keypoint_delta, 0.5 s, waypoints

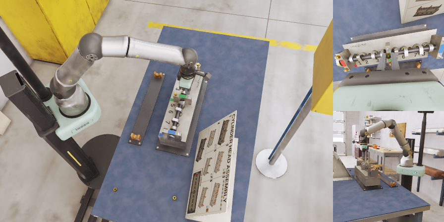R 17 1124 766, 0 100 -1, -34 -1 -94, 12. Base. Camera 1347, -6 86 51, 100 7 0

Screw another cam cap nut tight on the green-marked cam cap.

R500509501497499490505500512 B500500500
